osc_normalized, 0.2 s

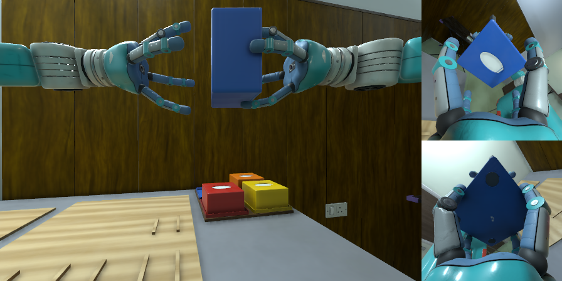R 452 -65 370, 1 100 0, 1 0 -100, 110, tips 0 -61 125, 63 0 124, 0 63 125, -64 0 124. L 453 46 369, 0 -100 0, 0 0 100, 126, tips 0 73 123, 73 0 123, 0 -73 123, -73 0 123. Base. Head 0 0. Camera 168 0 243, 100 0 0, 0 -100 0

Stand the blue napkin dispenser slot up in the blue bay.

[0.001, 0.067, 0.001, 0.000, 0.000, 0.000, -0.51, 0.000, 0.000, 0.000, 0.000, 0.000, 0.000, 0.000, 0.000, 0.000, 0.000, 0.006, 0.000, 0.000, 0.000, 0.000, 0.000, 0.000, 0.000, -1.00, 0.000, 0.000, 0.000, 0.000, 0.000, 0.000, 0.000, 0.000, 0.000, 0.000, 0.000, 0.000, 0.000, 0.000, 0.000, 0.000, 0.000]
